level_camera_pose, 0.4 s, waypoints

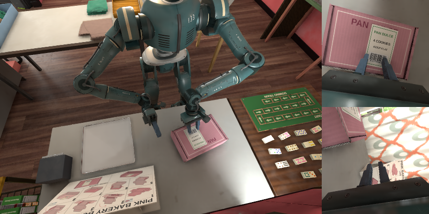R -19 716 252, 39 9 -92, 4 -100 -8, 18. L 161 738 287, 15 93 -35, -91 0 -41, 37. Base. Camera 831, -1 87 49, 100 1 0
R495679313539509408504400492018 L540685322515593465409500459037 B500500500

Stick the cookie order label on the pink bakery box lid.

R495679313539509408504400492050 L546670329515592465409500459050
